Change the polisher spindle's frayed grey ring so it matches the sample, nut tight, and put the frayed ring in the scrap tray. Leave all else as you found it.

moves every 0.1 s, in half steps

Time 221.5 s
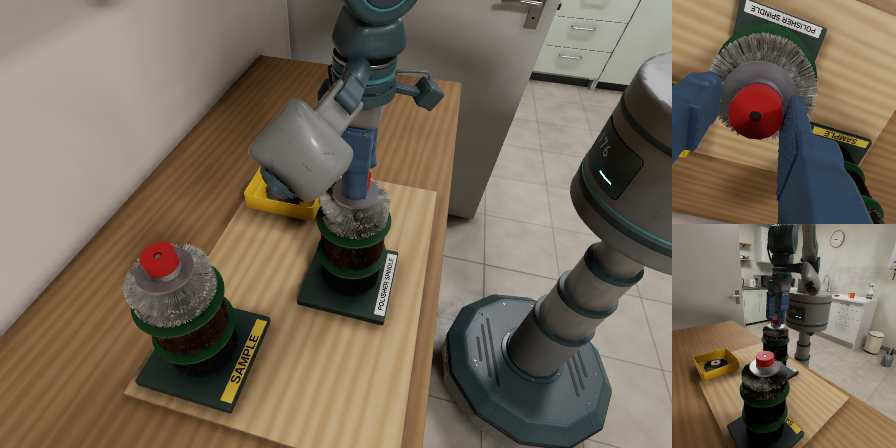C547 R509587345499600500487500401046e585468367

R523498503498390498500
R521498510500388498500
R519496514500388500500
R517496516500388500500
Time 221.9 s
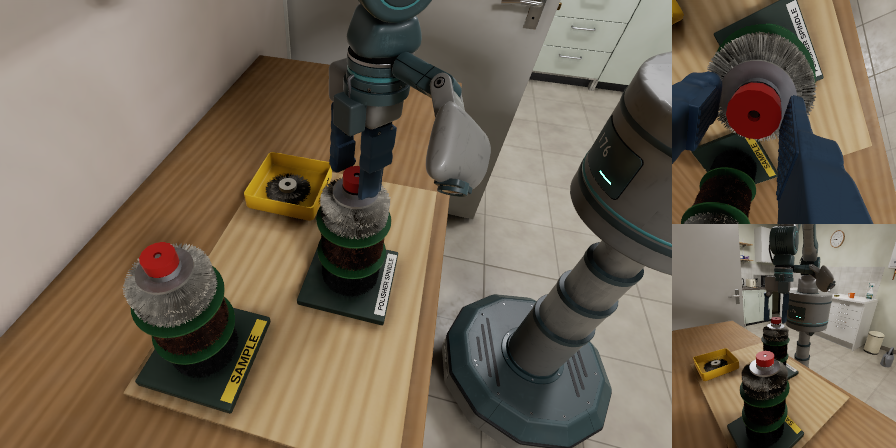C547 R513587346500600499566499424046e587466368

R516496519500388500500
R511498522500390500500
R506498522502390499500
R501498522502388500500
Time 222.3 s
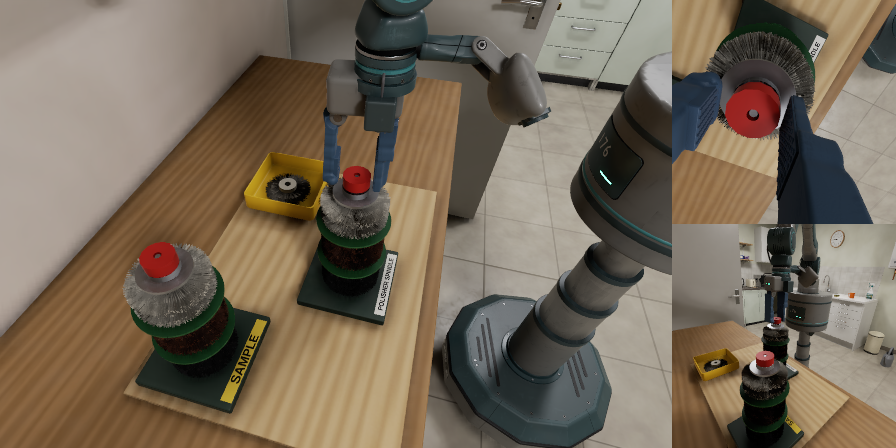C547 R515587350501600499599499488046e587464370

R498496522502388500500
R494496519500390502500
R490496518499392502500
R490498515502404501500
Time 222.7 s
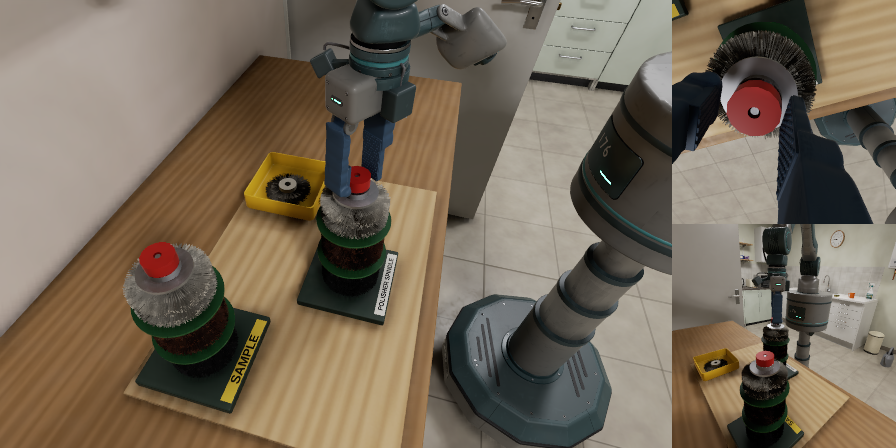C547 R513587354501600500568500573046e587465372

R490498507503422500500
R493498500501450502500
R497498499501478502500
hold
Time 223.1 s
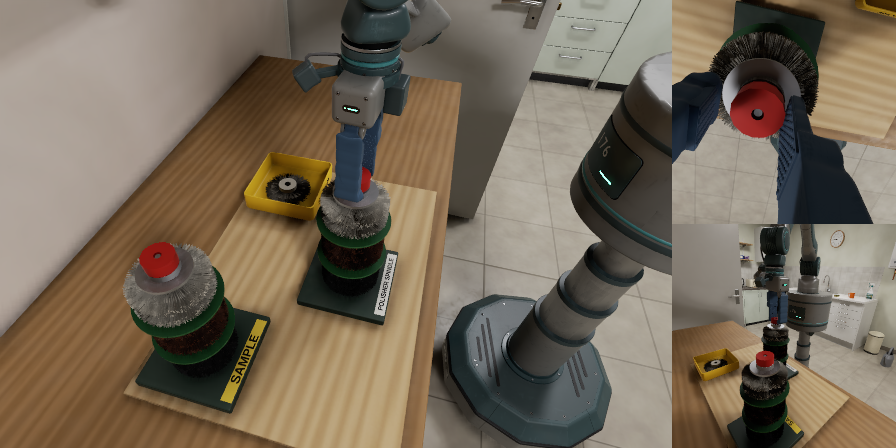C547 R511587354500600501533499594046e586466372

hold
R503496503500502500460
R503496503500502500460
R503498501500500500460
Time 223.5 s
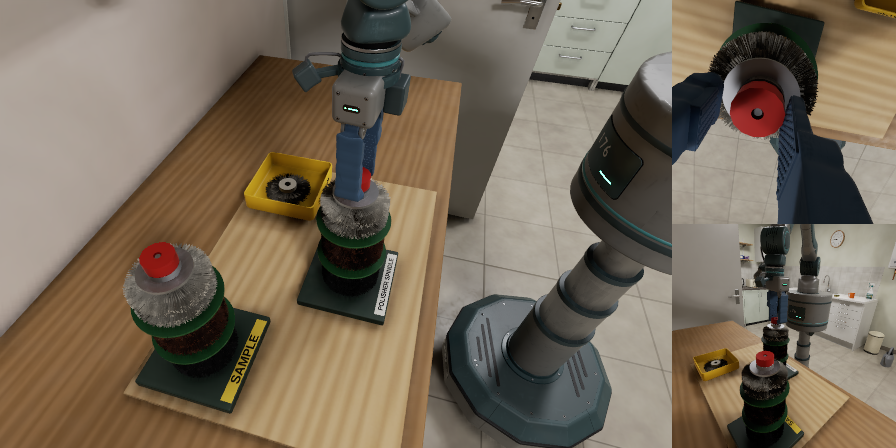C547 R511587355500600501534499594038e586466372

R503498501498500501462
hold
R504498505500500500500
R506498504500508500500
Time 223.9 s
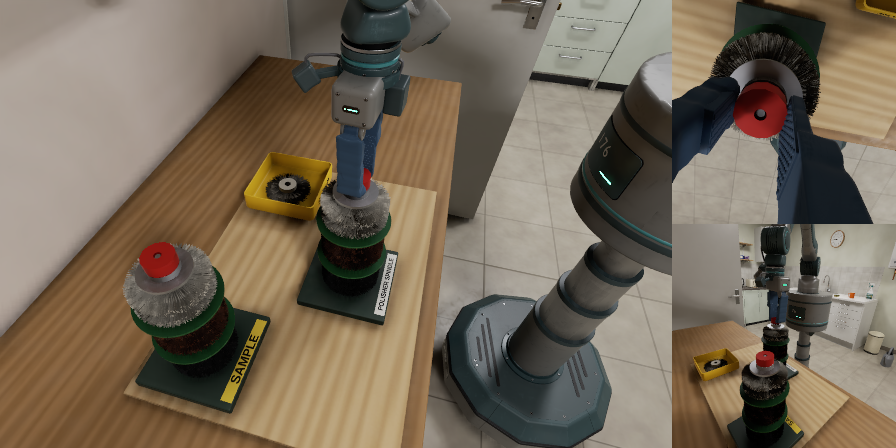C547 R511587354500600501534499594034e586466371

R511496500500546500500
R516496496500588500500
R516496491497608499500
R514496489499612498500
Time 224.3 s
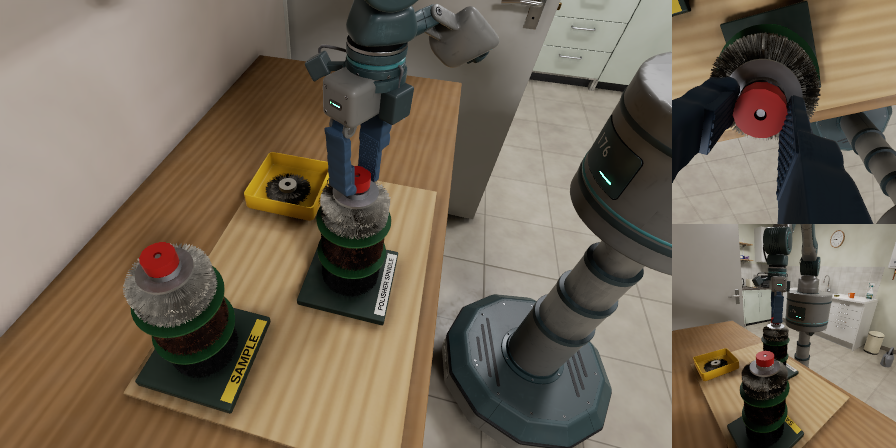C547 R512587353500600501578499563034e587465371

R510496488498614499500
R509496487498614499500
R503496486498612500500
R500496486498612500500
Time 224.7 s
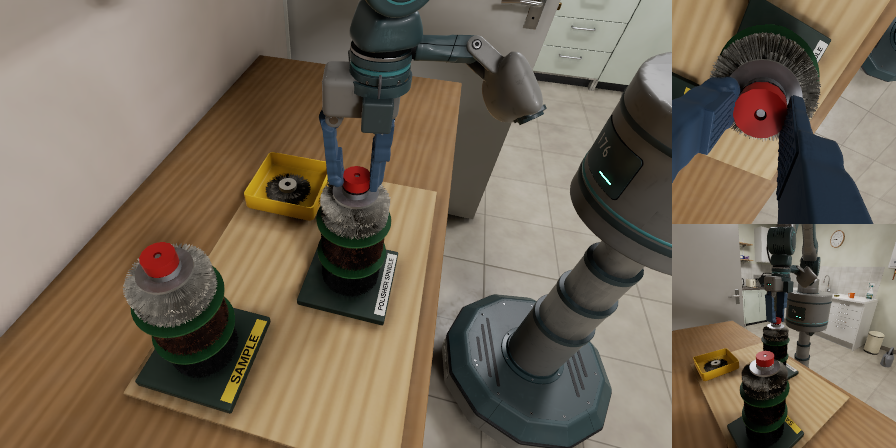C547 R513587349501600500599499483034e587465369

R498496488498612500500
R496496489498614501500
R492496491498614501500
R490496493497614500500
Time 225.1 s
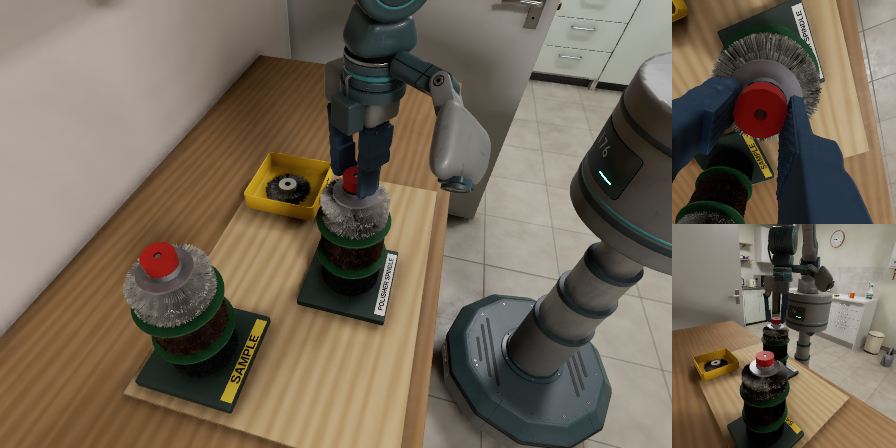C547 R512587347501600500561499421034e586467368

R489496498497612501500
R487496500499612502500
R487496504498614502500
R489496507498614502500
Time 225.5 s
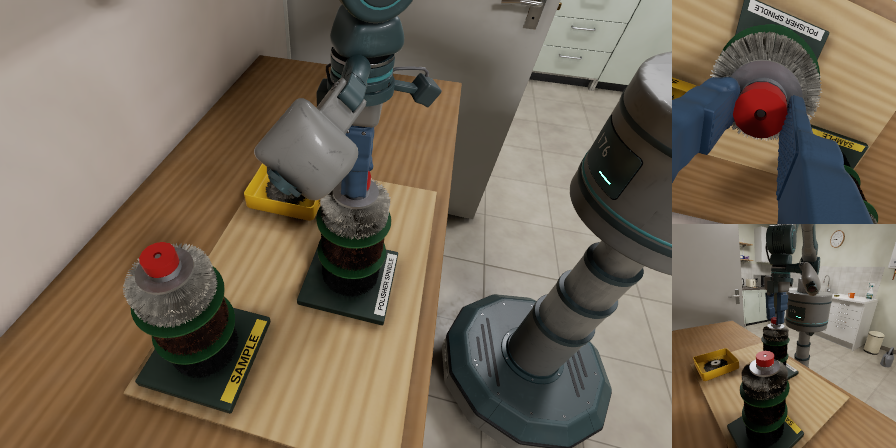C547 R508587346500600499482500402034e584469368

R489496512500612500500
R492496514498612501500
R495496515498614501500
R497496518500612500500
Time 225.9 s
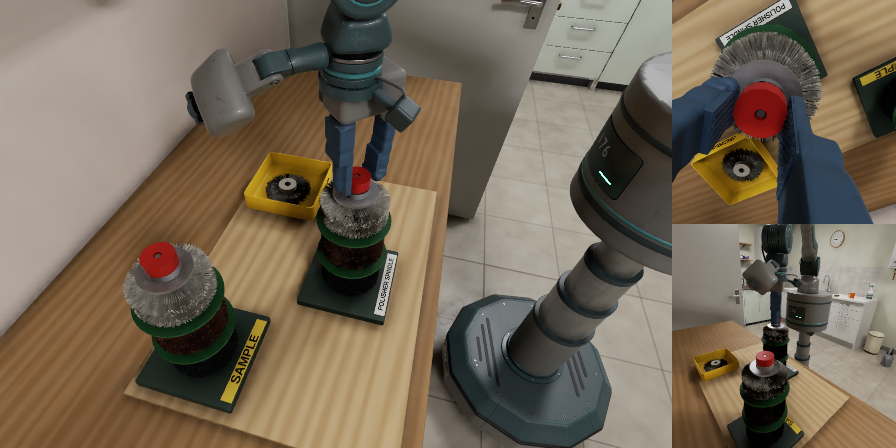C547 R505587348500600499409499459034e583470369

R501496518500612500500
R504496519500612500500
R508496518500612500500
R510496518500612500500
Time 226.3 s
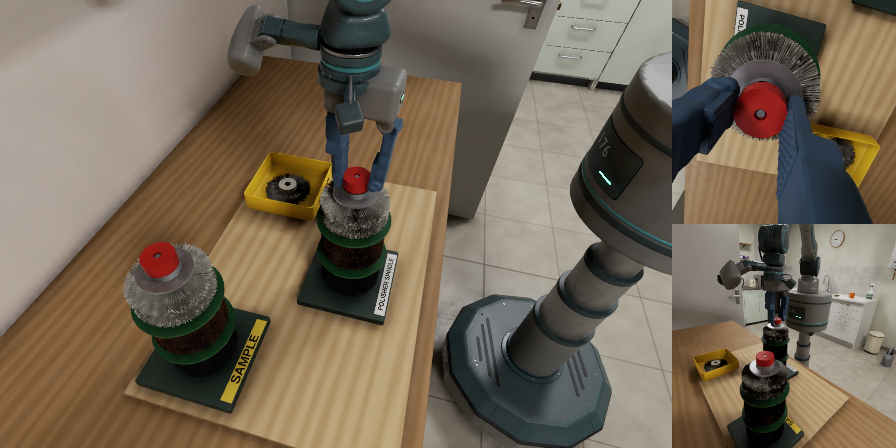C547 R505587351499600500405499531034e583469371

R514496516500612500500
R515496514500602500500
R511496509500564500500
hold
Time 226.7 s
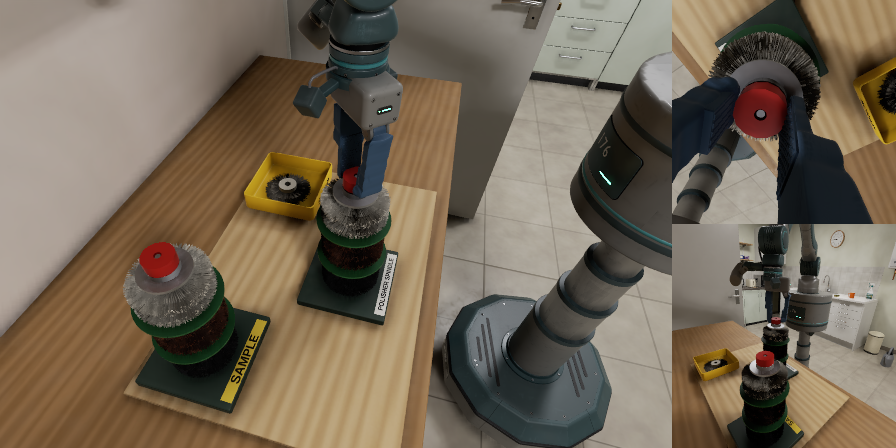C547 R507587354499600501457499590034e584468371

R503496504500502500500
hold
R503496503500498500512
hold
hold
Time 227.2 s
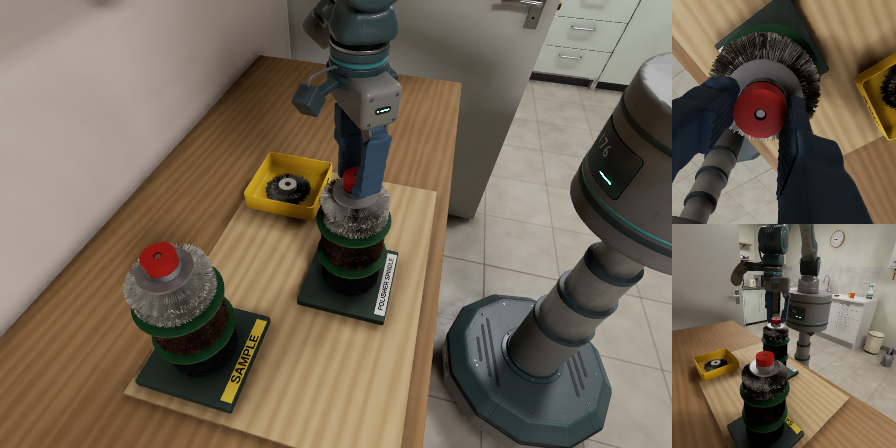C547 R507587354499600501458499591040e584468371

hold
hold
R502498501500500500500
R502498501500496500500
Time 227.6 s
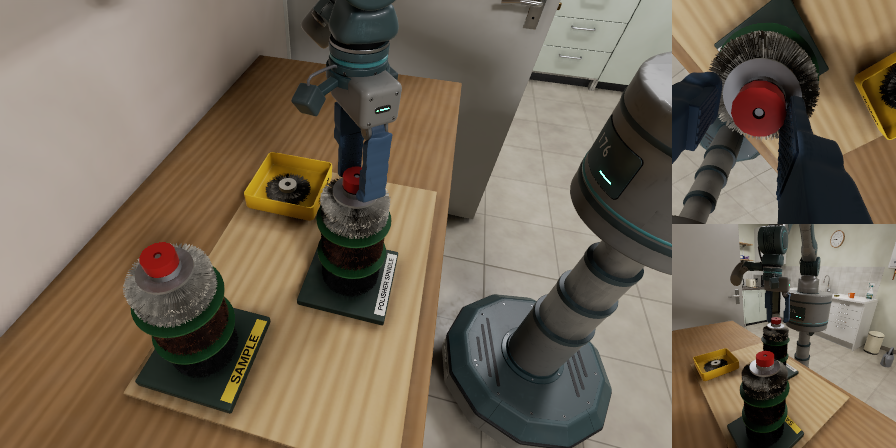C547 R507587354500600501457499590046e584468372

R497498501500474500500
R493496501500448500500
R490498497500422500500
R490498490499402502500
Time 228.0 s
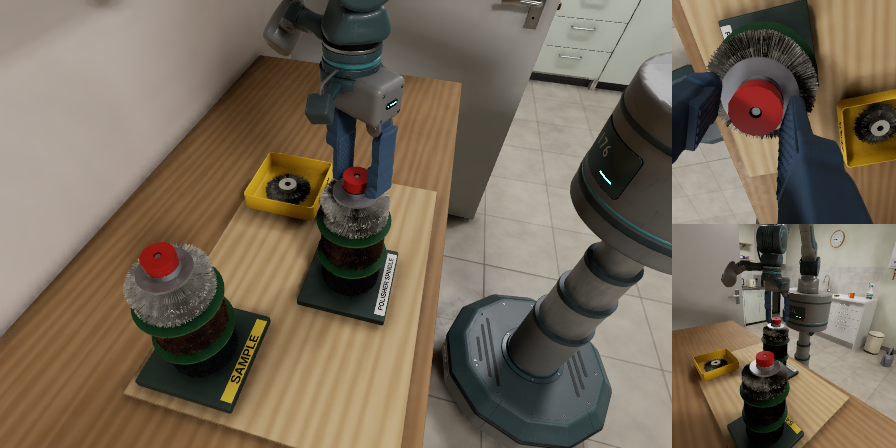C547 R505588353500600501422499562046e583469371

R493496484499392501500
R496496483498388501500
R500496483501388502500
R505498481500388502500
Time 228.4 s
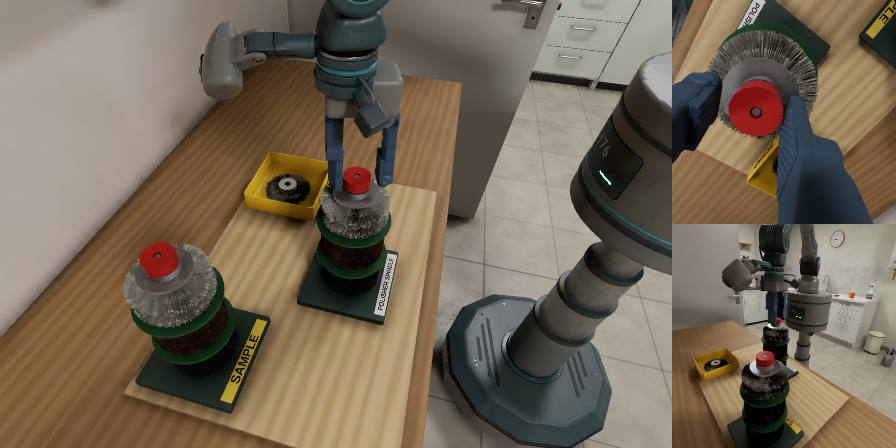C547 R504587349499600500401499483046e582470369

R509498483498388500500
R513498485498390499500
R515496488499390502500
R519496490499388502500
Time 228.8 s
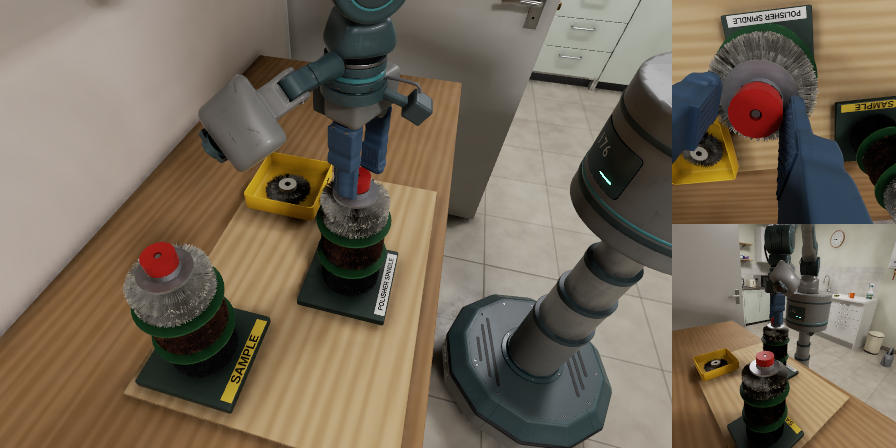C547 R506588346499600500438499421046e583470368

R523496494500388500500
R523498497500388500500
R521496503500390500500
R522496507500390500500
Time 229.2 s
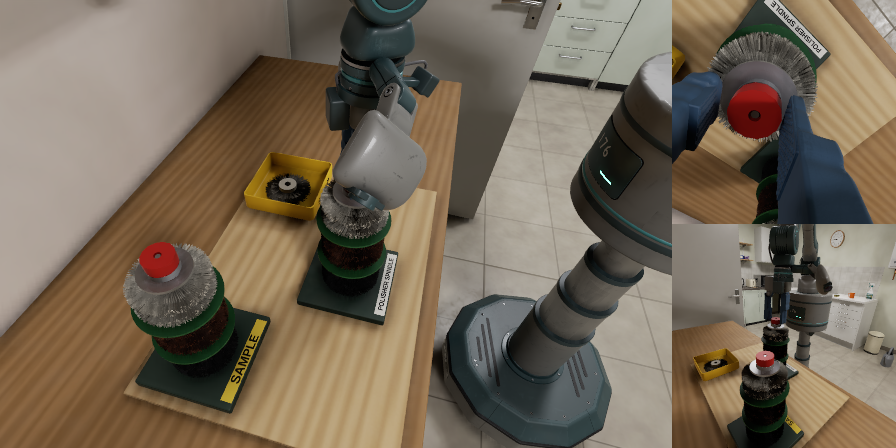C547 R511587345500600499528500404046e585467367

R521496510500388500500
R520498515501388498500
R516498519501388498500
R511498520500388500500
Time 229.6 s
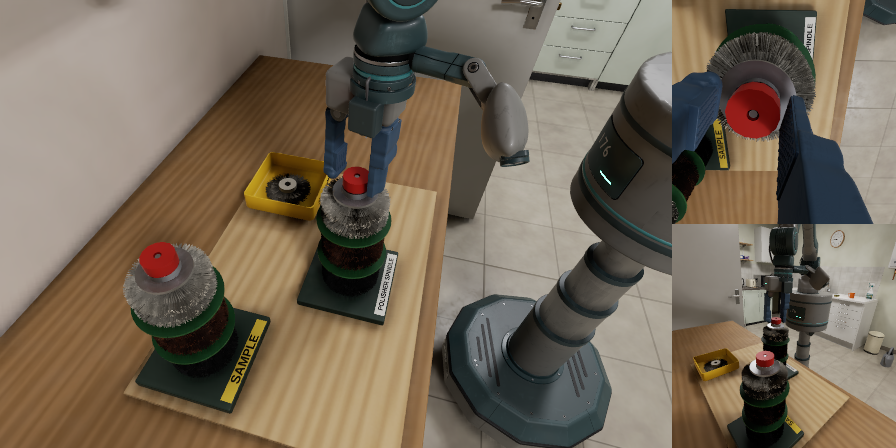C547 R514588347500600500586500449046e587465369

R508496521500390500500
R506496523502390499500
R501498522502388500500
R496498520500388500500
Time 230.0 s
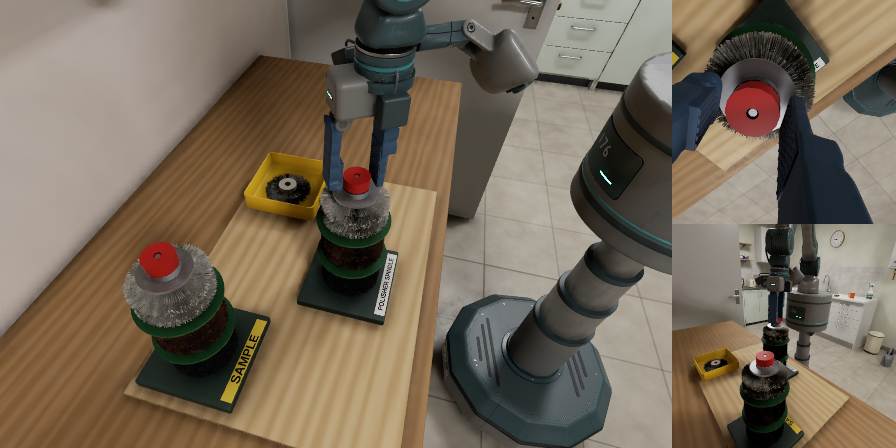C547 R514588352501600500592499540046e587464371

R492498518500390500500
R488496516502396501500
R489496509501414501500
R491496502501436502500
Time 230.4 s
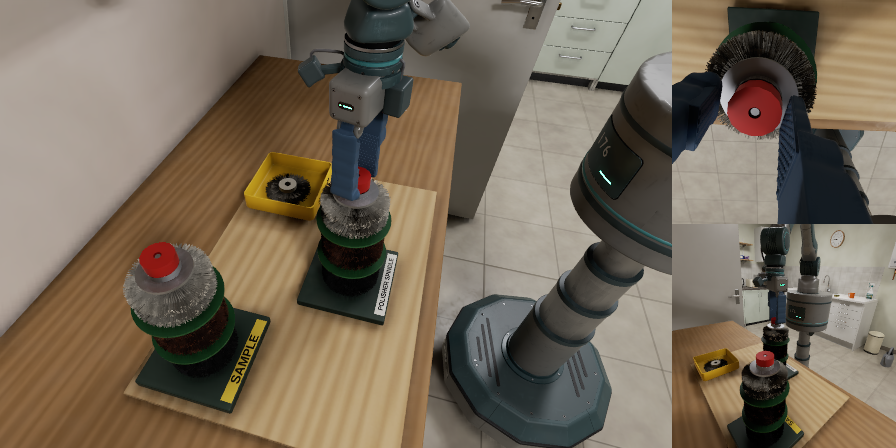C547 R511587355501600500543499590046e586465372

R496498500501464502500
hold
hold
hold
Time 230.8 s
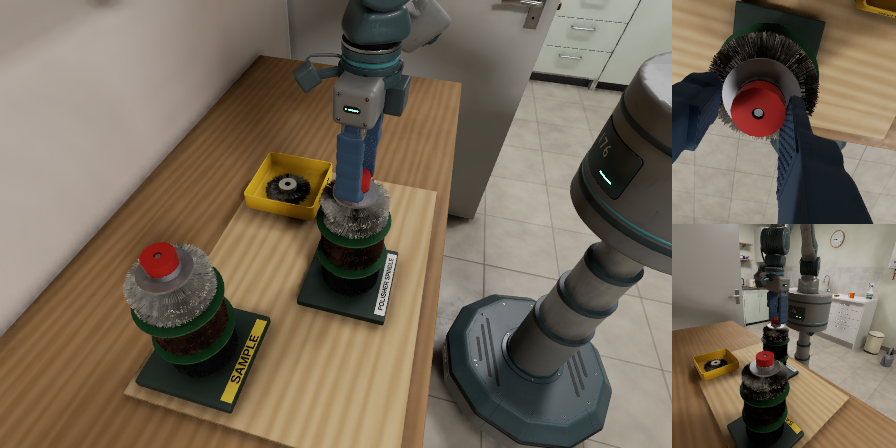C547 R511587354500600501534499594046e586466372

R503496503500500500460
R503498503500500500460
R503498501500500500460
R504498505500500500465
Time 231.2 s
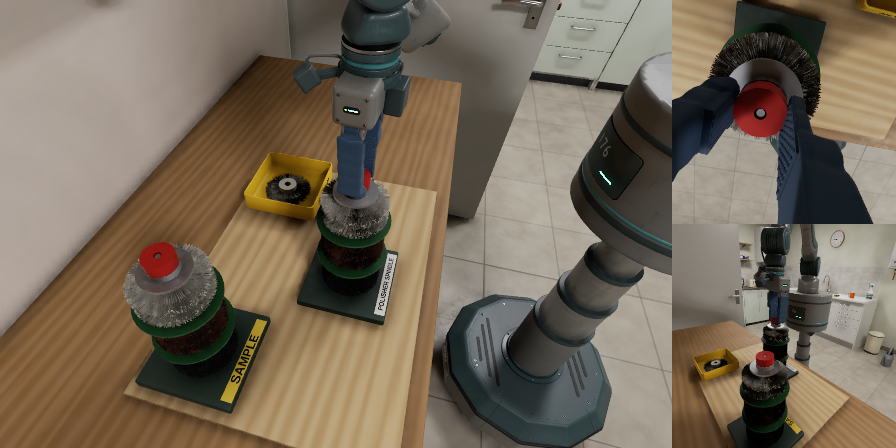C547 R511587354500600501534499594034e586466372

hold
hold
R508498504500526500500
R513496500500570500500
R515496495500602500500
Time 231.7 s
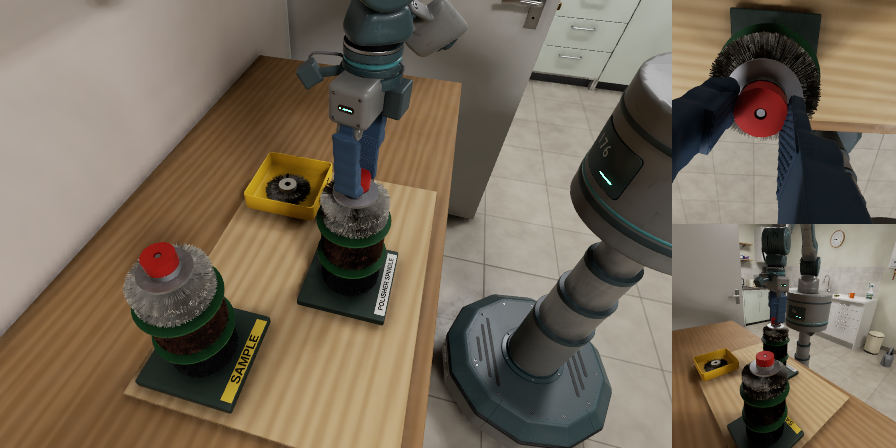C547 R512587353500600501555499583034e586465371

R513496491499612498500
R511496489499612499500
R509496489498612499500
R505496487498614499500
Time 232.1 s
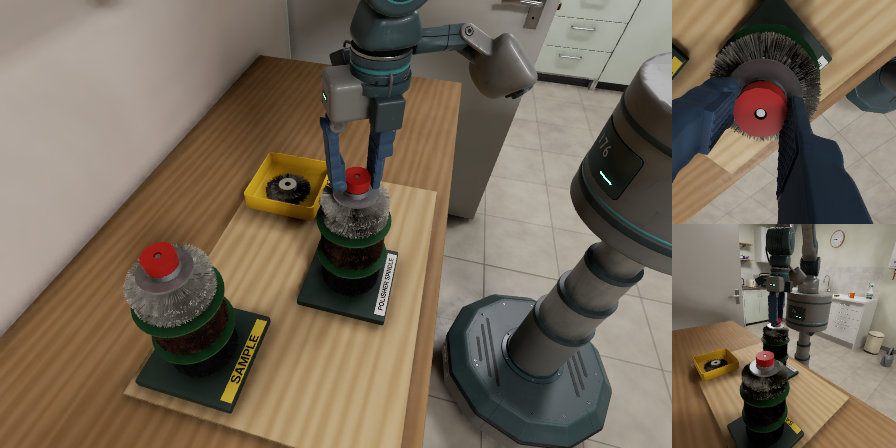C547 R513587350501600501599499515034e587465370

R502496488498614500500
R499496488498614500500
R497496490498614501500
R494496492498614501500
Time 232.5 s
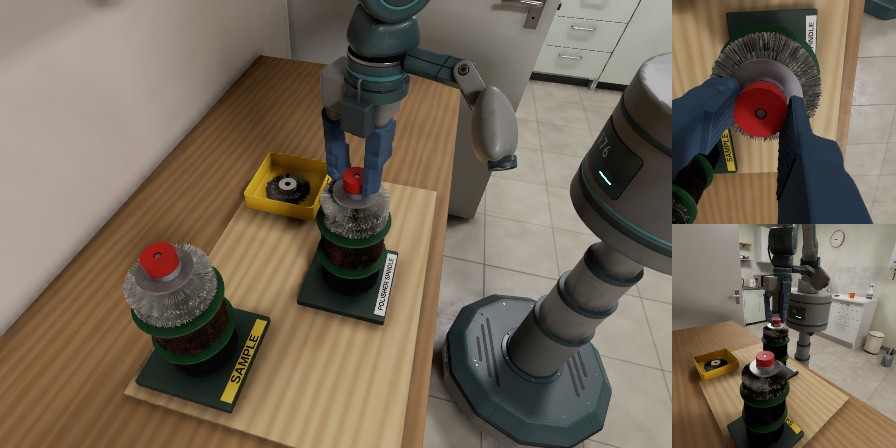C547 R512588347501600500577499436034e586466368

R492496494497614500500
R490496497497614500500
R488496501497614501500
R489496504498614501500
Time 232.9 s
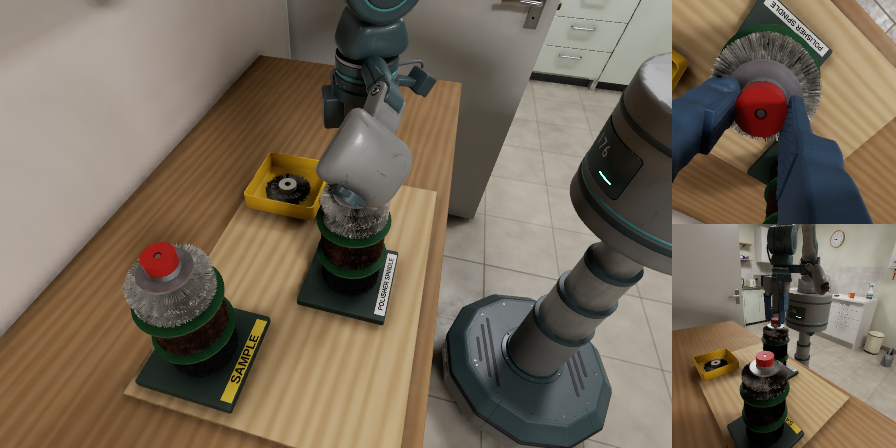C547 R509588346500600500503500400034e585468368

R488496506498614500500
R490496510498614500500
R492498512498614501500
R493498515498614501500
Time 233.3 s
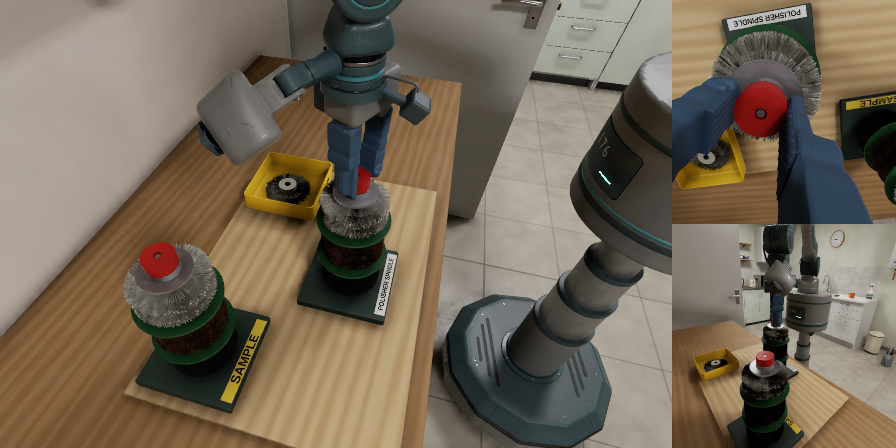C547 R506588347500600500427500432034e583470368

R496498516499614501500
R499498518500612500500
R503498518500612500500
R506498519500614500500
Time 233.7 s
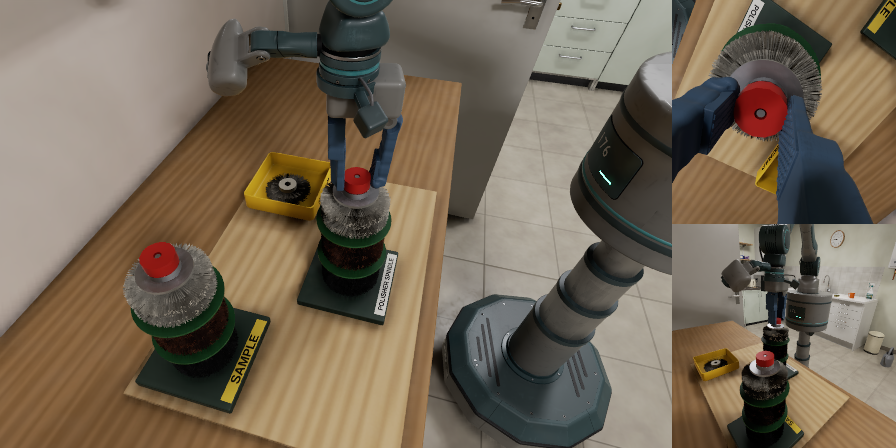C547 R505588351499600500400499510034e583470370

R510498517500612500500
R511498515500612500500
R515498514500612500500
R512498510500586500500
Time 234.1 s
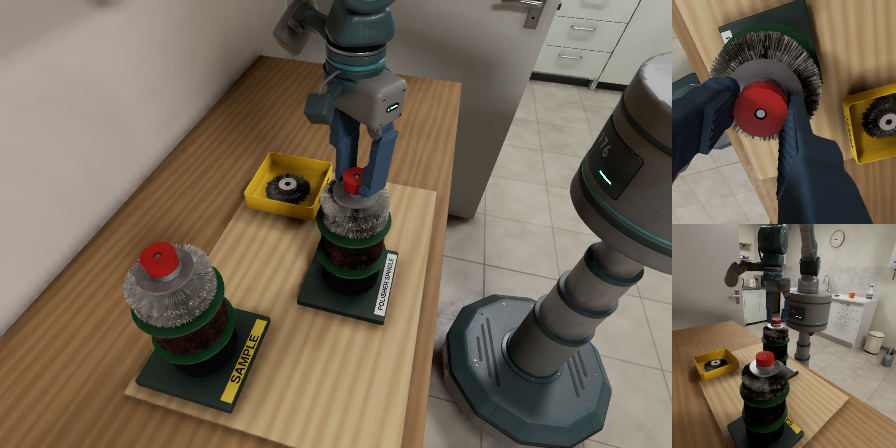C547 R507588354499600501442499582034e584468371

R508498506500540500500
R503498504
hold
R501498503500500500500
R501498503500500500512
